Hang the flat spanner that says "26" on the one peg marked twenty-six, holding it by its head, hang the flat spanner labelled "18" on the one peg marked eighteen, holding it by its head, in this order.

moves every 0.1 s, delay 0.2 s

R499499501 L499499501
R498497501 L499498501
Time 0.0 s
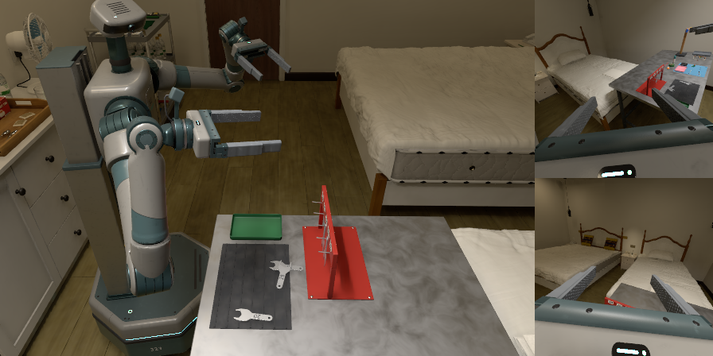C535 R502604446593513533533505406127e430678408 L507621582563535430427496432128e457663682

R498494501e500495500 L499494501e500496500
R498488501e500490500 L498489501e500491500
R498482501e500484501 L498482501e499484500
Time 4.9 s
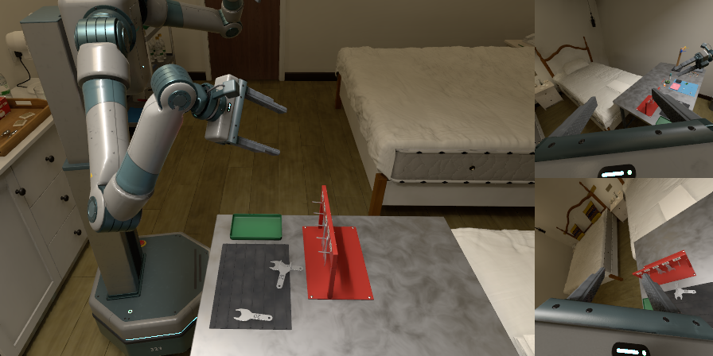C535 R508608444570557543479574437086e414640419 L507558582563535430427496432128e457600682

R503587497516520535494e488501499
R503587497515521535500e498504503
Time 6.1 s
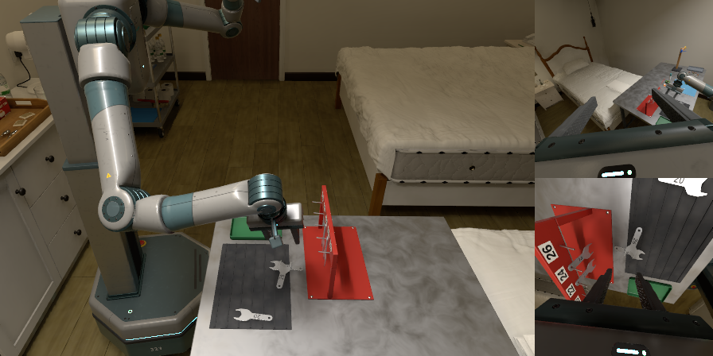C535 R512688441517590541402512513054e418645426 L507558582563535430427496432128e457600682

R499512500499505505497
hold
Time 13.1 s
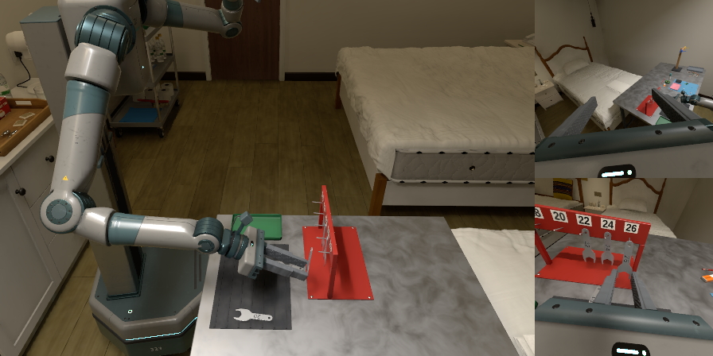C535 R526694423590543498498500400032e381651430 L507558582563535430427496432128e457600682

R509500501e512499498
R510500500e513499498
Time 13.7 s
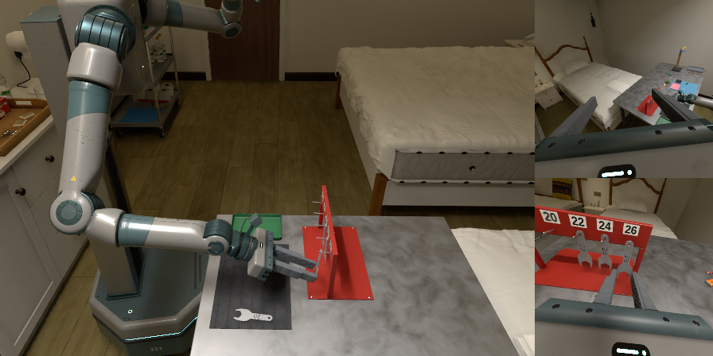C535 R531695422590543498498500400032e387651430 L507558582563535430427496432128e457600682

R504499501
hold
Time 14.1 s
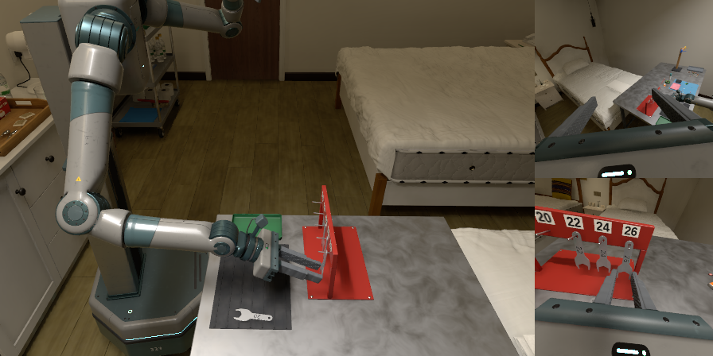C535 R534696422590543498498500400032e390651430 L507559582563535430427496432128e457600682

R499499501500500500515
hold
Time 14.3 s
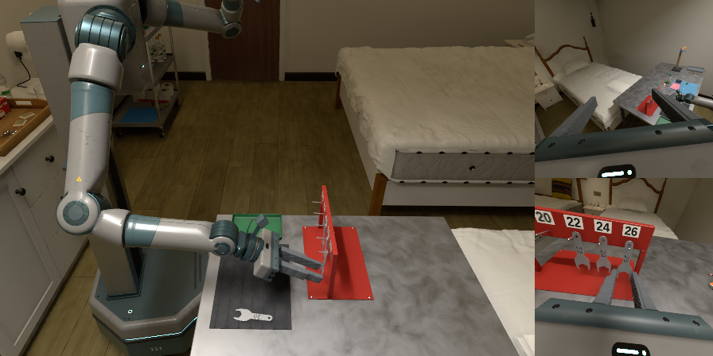C535 R534696422590543498498500400032e390651430 L507558582563535430427496432128e457600682

hold
hold
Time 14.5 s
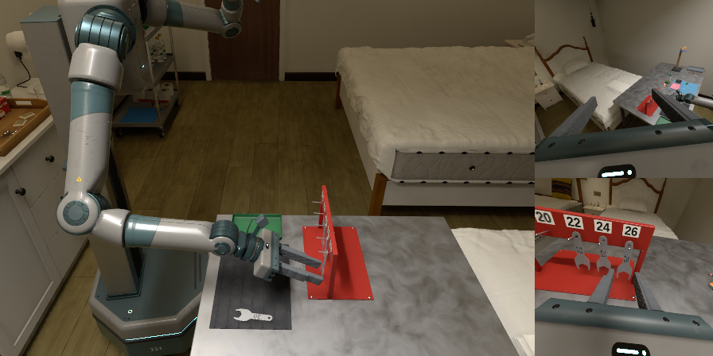C535 R534696422590543498498500400047e390651430 L507558582563535430427496432128e457600682

hold
hold
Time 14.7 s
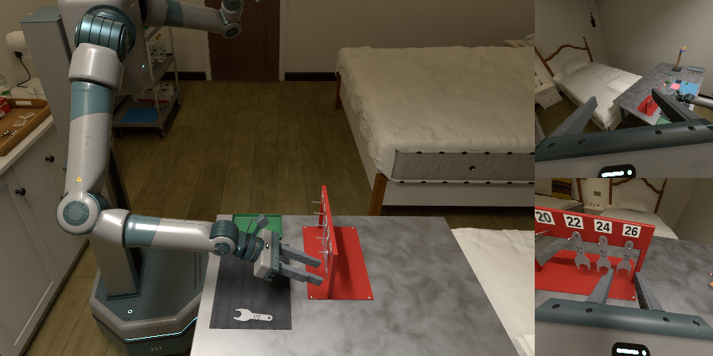C535 R534696422590543498498500400047e390651430 L507558582563535430427496432128e457600682

hold
hold
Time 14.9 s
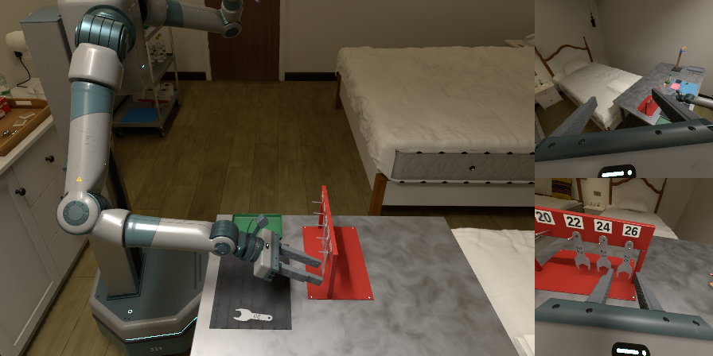C535 R534696422590543498498500400047e390651430 L507558582563535430427496432128e457600682

hold
hold
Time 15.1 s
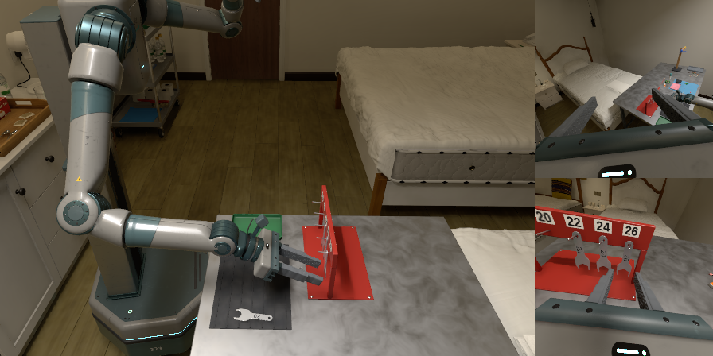C535 R534696422590543498498500400047e390651430 L507558582563535430427496432128e457600682

hold
hold
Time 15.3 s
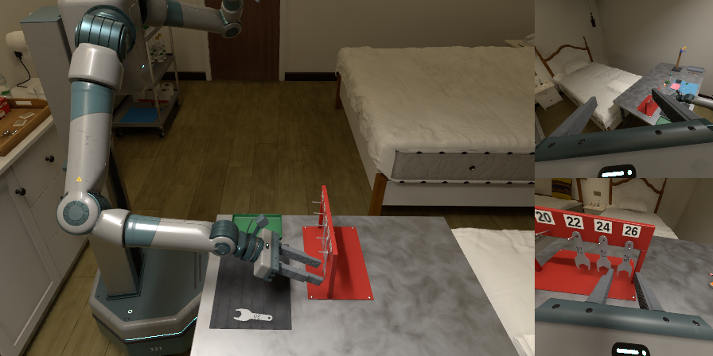C535 R534696422590543498498500400047e390651430 L507558582563535430427496432128e457600682

R495498500
R490497501
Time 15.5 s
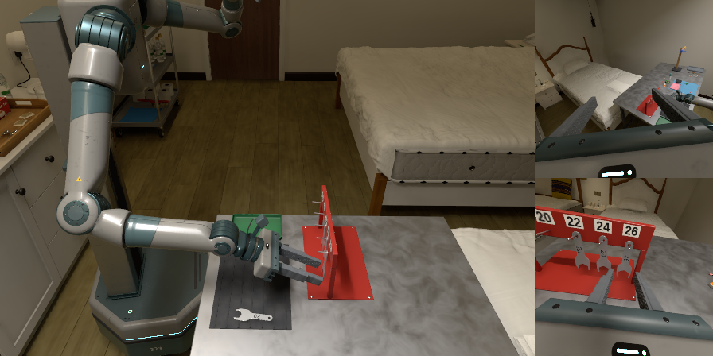C535 R534696422590543498498500400047e390651430 L507558582563535430427496432128e457600682

R480496502500500502500
R473496504501500505500
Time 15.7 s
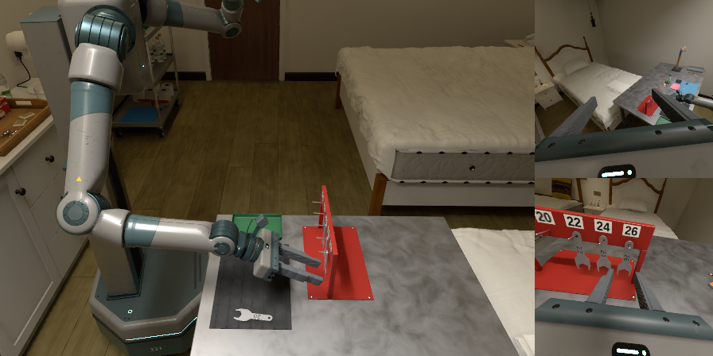C535 R534696422590543498498500400047e390651430 L507558582563535430427496432128e457600682

R469497507502501512500
R470500512503501520500
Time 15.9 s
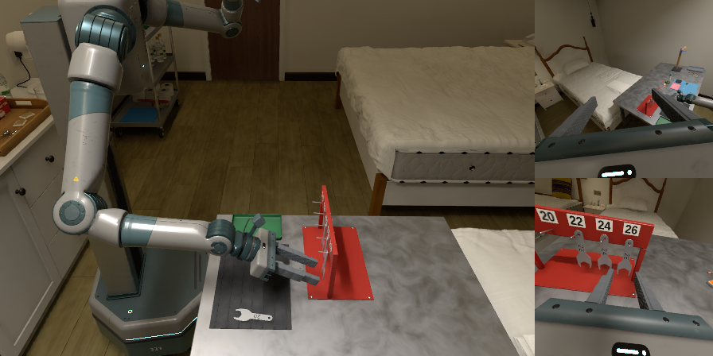C535 R531696423590544498498500400047e388651430 L507559582563535430427496432128e457600682

R473503516504502529500e512488484
R474506520505503537503
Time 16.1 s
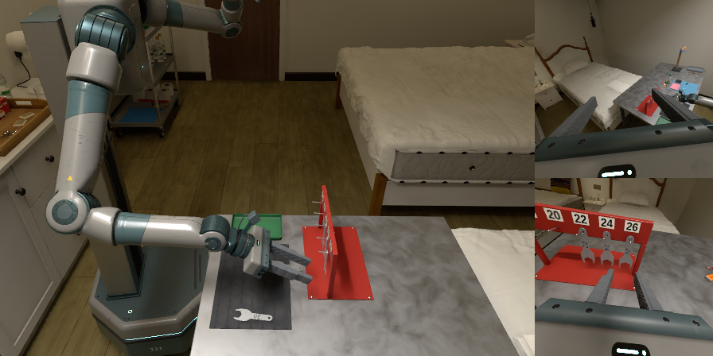C535 R526695424587550498497501400047e384651430 L507558582563535430427496432128e457600682

R475507522505504542500
R474507523505504545500 L499499501
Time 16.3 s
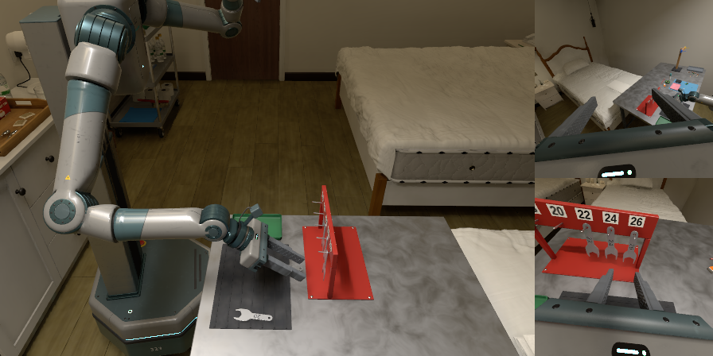C535 R523696426578562499496503400047e384650429 L507558582563535430427496432128e457600682

R472505523504504546500
R471503522504504547500
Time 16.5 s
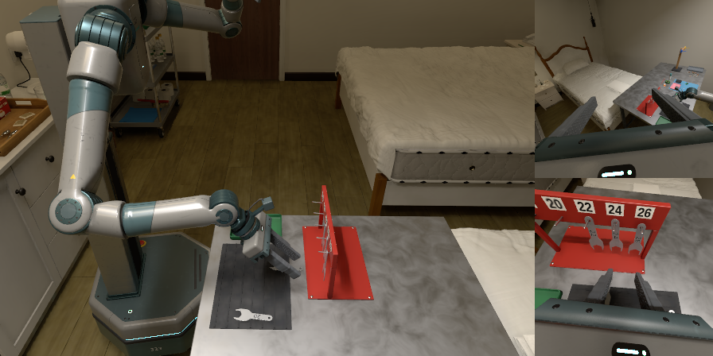C535 R519698430563578499493504400050e390647425 L507558582563535430427496432128e457600682

R471501521503505546500
R473498520502505543500
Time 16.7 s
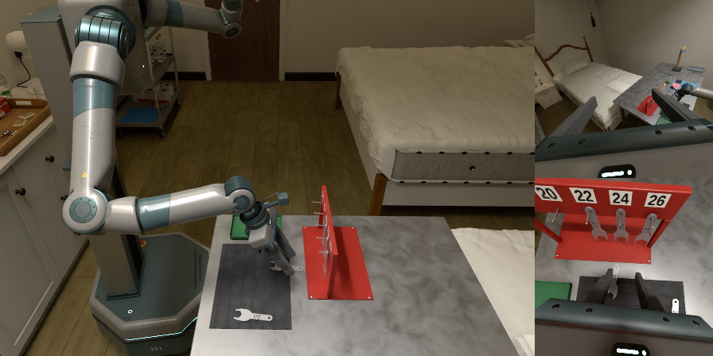C535 R515699433543590500490505401050e399643421 L508558582563535430427496432128e457600682

R478496517501504535500e564486506
R484495513501502526500e549485503
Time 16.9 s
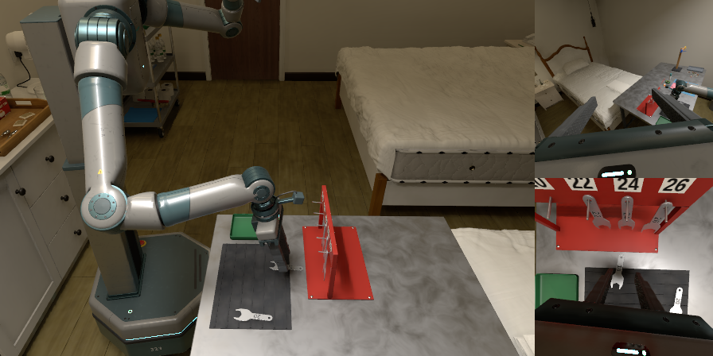C535 R511700437520598501486504401050e411640419 L507558582563535431427496432128e457600682

R490496507501501516500e531487500
hold
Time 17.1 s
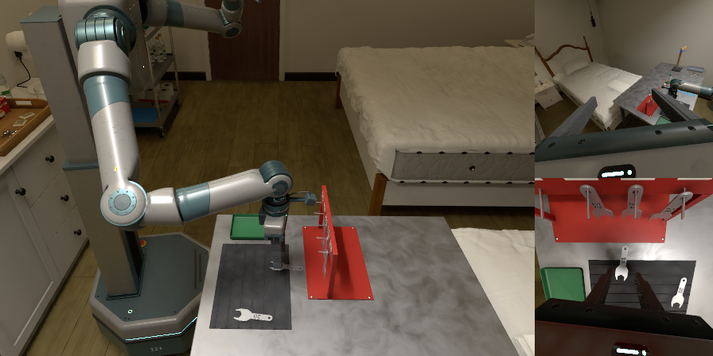C535 R508700439502600501484501401050e421639420 L508558582563535431427496432128e457600682

hold
R498498501
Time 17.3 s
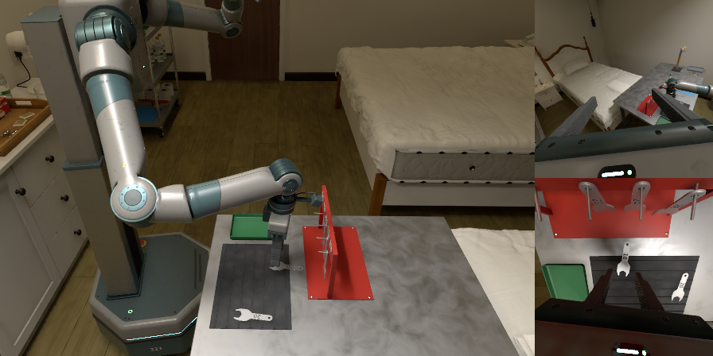C535 R506699440493600501483500401050e427636420 L508558582563535430427496432128e457600682

hold
hold
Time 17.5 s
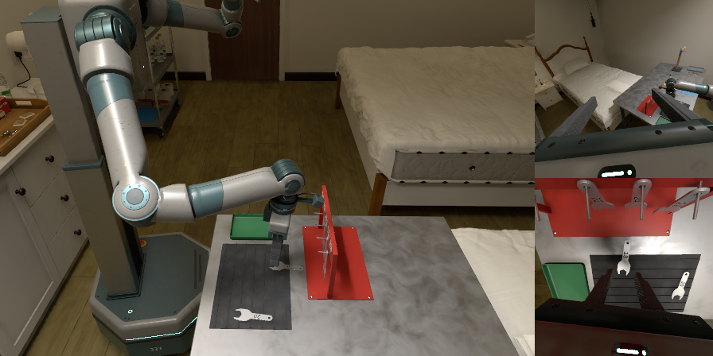C535 R506699440491600502483500401050e429635420 L507558582563535430427496432128e457600682

R499508501499500500490
R499518501
R499524502
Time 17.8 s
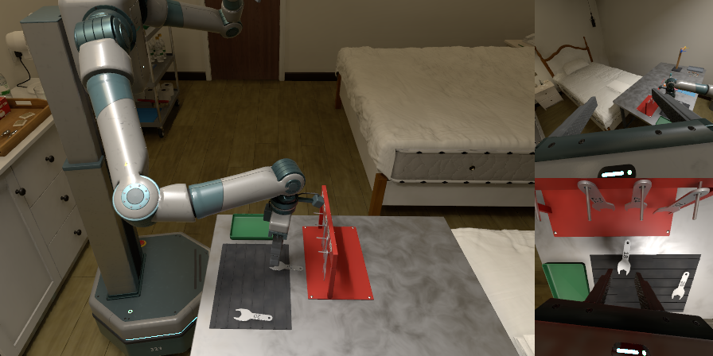C535 R506699440491600502483500401050e429635420 L507558582563535430427496432128e457600682

R499523502
R499518501
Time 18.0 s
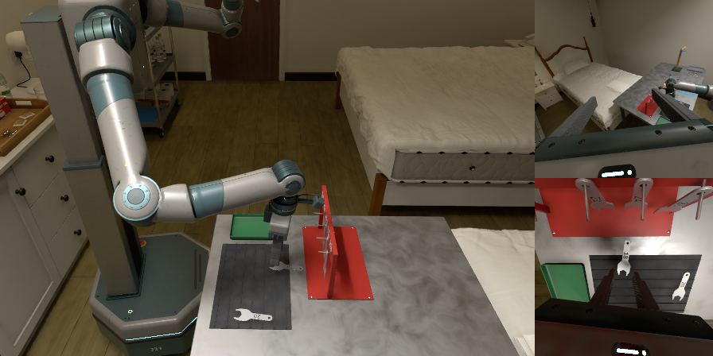C535 R506701440491600501483500401040e429636421 L507558582563535430427496432128e457600682

R499512501
R499507500
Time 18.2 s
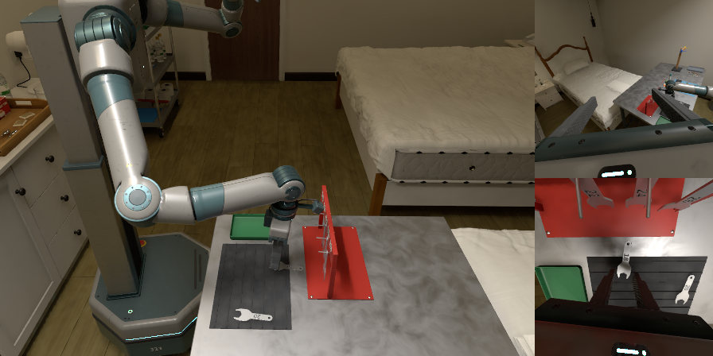C535 R506705441491600501483500401040e429637422 L507558582563535430427496432128e457600682

R499504501
hold
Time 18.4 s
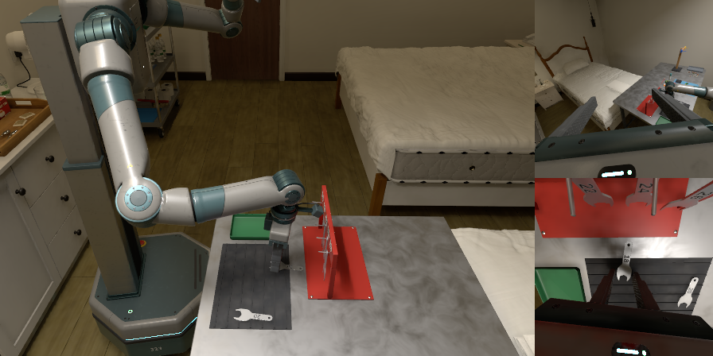C535 R506708441491600501483500401040e429638422 L507558582563535430427496432128e457600682

hold
hold
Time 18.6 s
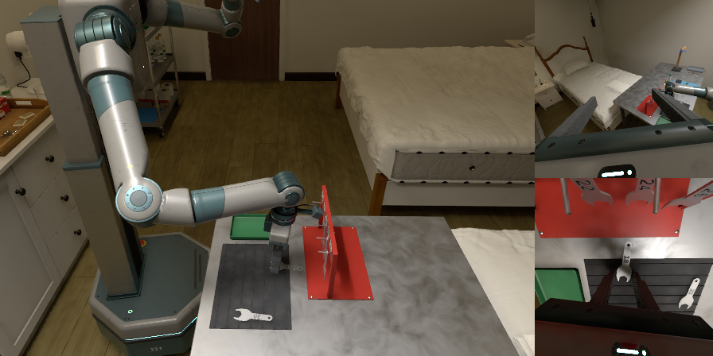C535 R506709441491600501483500401040e429638423 L507558582563535430427496432128e457600682

R499499501500500500460
hold
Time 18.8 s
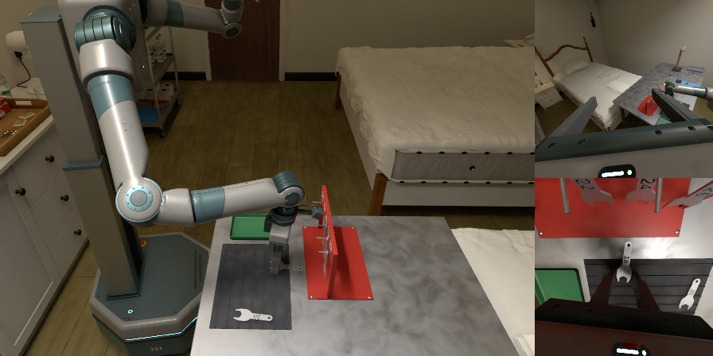C535 R506709441491600501483500401040e429638423 L507558582563535430427496432128e457600682

hold
hold
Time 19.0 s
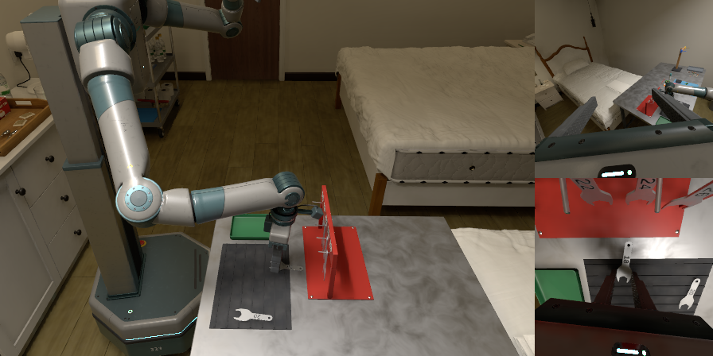C535 R506709441491600501483499401033e429638423 L507558582563535430427496432128e457600682

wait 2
R499495501
R499490501500500499500
R500483504501499497500
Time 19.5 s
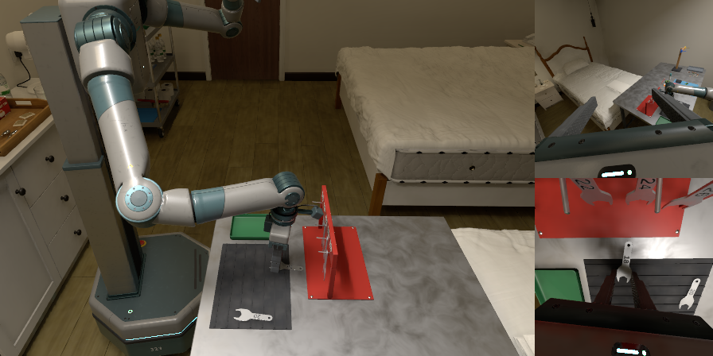C535 R506709441491600501483500401032e429638423 L507558582563535430427496432128e457600682

R500479510504497495500
R502483523508493488500e482503496
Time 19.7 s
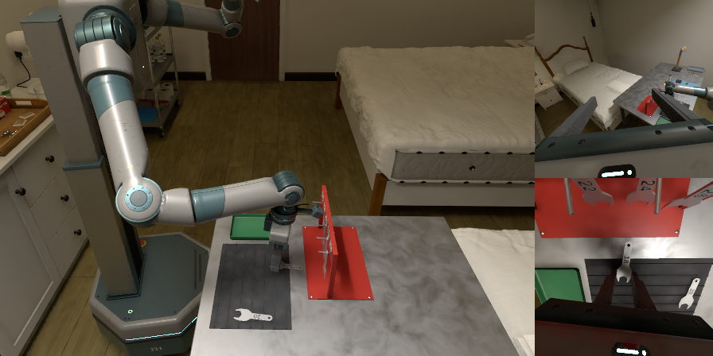C535 R506708441491600501483500401032e429638423 L507558582563535430427496432128e457600682

R504490537513489481500
R507498552517487472500
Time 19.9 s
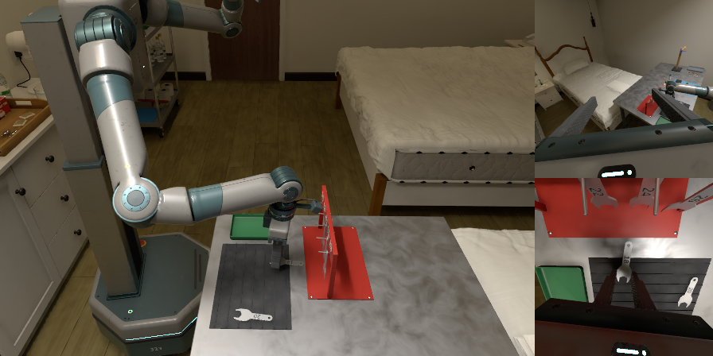C535 R507705442494600503485502401032e428637421 L507558582563535430427496432128e457600682

R509501561519486465500
R512499563518487459500
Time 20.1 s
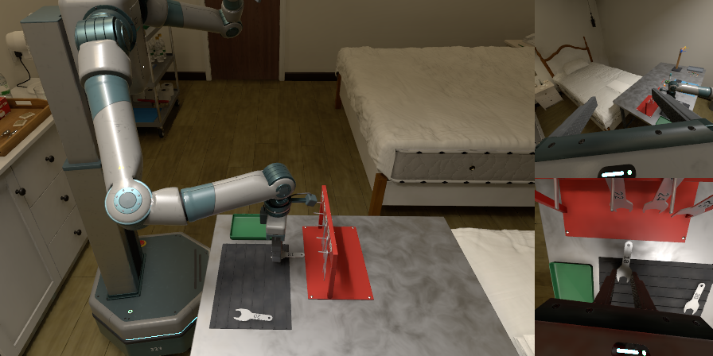C535 R507704448504599510491510401032e424638421 L507558582563535430427496432128e457600682

R515495561516490455500e426535527
R519488552512496452500
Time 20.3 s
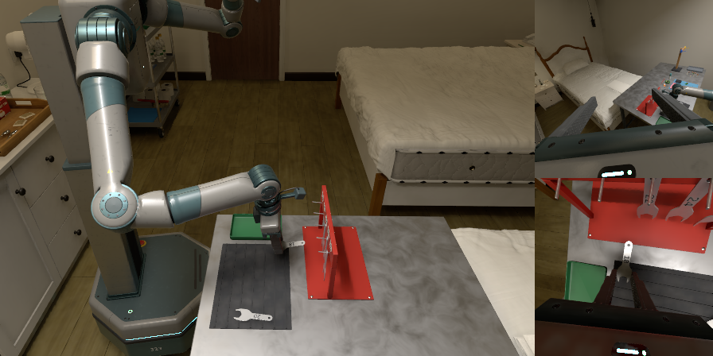C535 R509704457520596521502521402032e415641421 L507558582563535430427496432128e457600682

R522483542507501451500
R525479528500508451500
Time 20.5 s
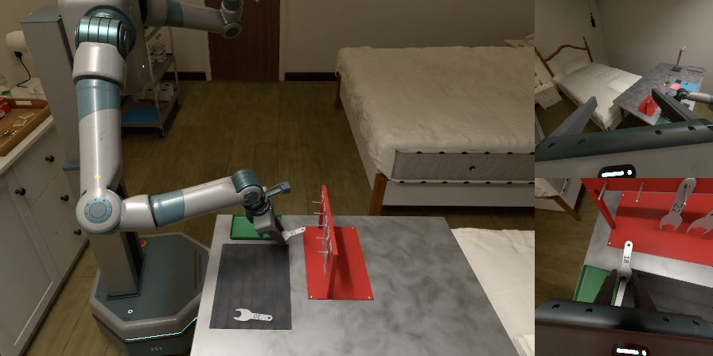C535 R511704467540586531513528405032e405645423 L507558582563535430427496432128e457600682

R526477516494514453500
R524477504489519457500
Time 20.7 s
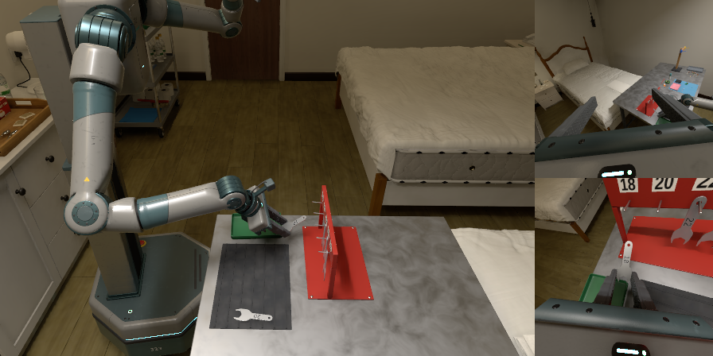C535 R515702473560572534519528406032e394652430 L507558582563535430427496432128e457600682

R520478495485522462500
R513482492484521472500e478539613
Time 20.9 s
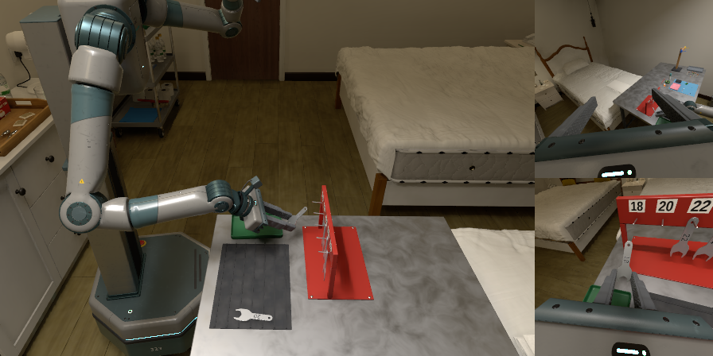C535 R519699476578556527518521404032e384659440 L507558582563535430427496432128e457600682

R507487492486517481500e489528599
R502493494491512489500e497517570
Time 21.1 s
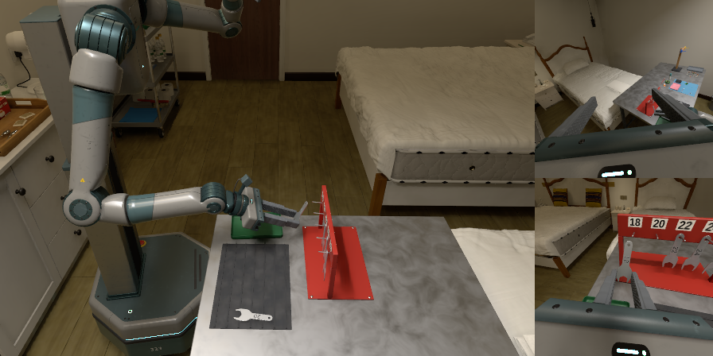C535 R523695475590540514511511401032e378666456 L507558582563535430427496432128e457600682

hold
hold
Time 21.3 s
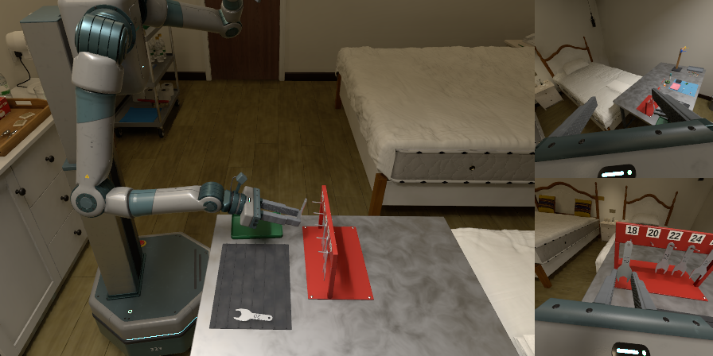C535 R524693474595532503502503400032e375671472 L507558583563535430427496432128e457600682

hold
R500499500
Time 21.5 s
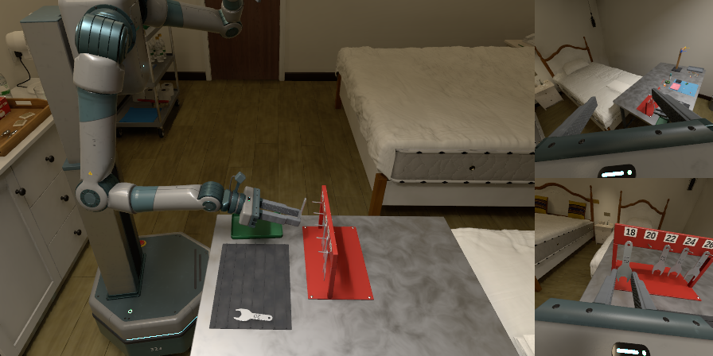C535 R524693473596529499499500400032e375673480 L507558583563535430427496432128e457600682

hold
R501499500
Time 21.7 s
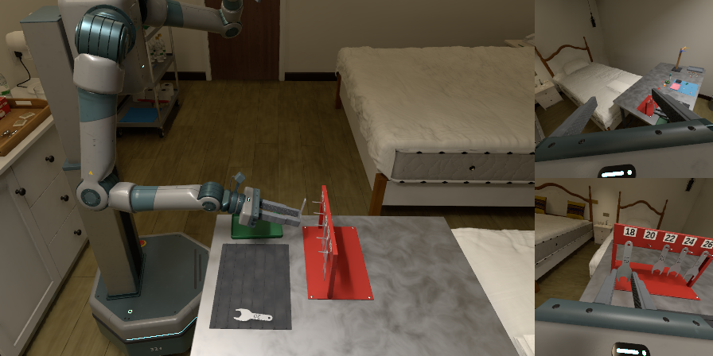C535 R524693473596529498498500400032e374673482 L507558583563535430427496432128e457600682

R506499500e509503504
R512500499e516505508
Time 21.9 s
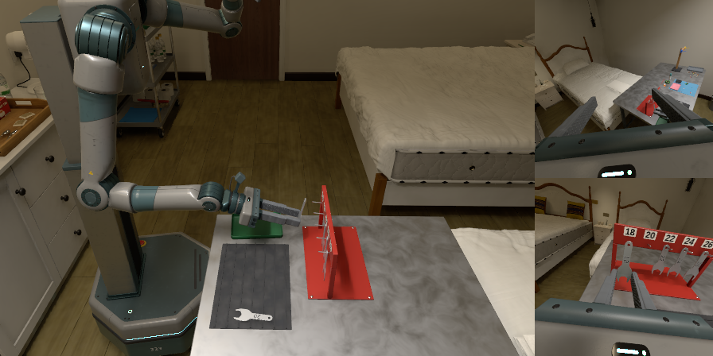C535 R524693473596529498498500400032e375673482 L507558583563535430427496432128e457600682

R515500499e518505511
R513501499e517504511
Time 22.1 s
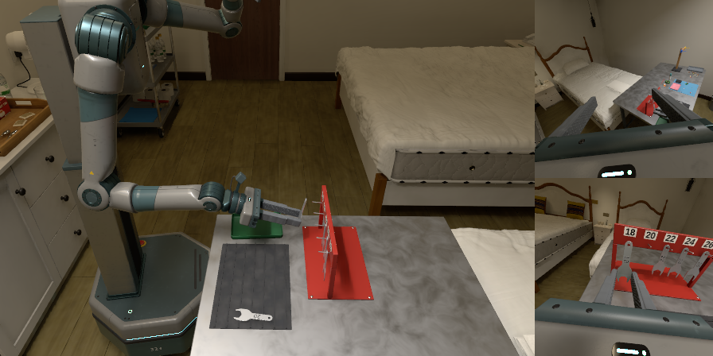C535 R525693473596529498498500400032e375673482 L507558583563535430427496432128e457600682

R511501499e514503510
R509501500e513503510
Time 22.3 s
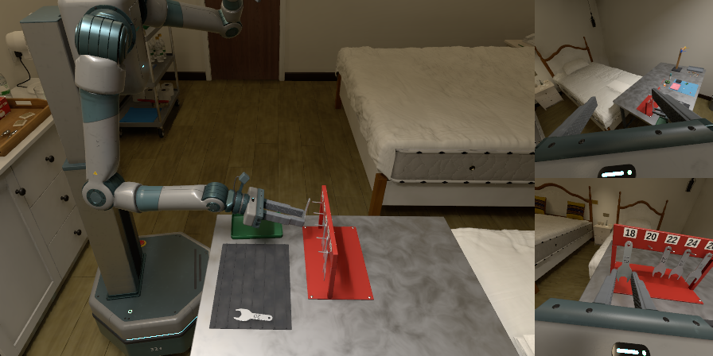C535 R528693473596529498498500400032e378674483 L507558583563535430427496432128e457600682

R509500499e514503509
R510501499e515503509
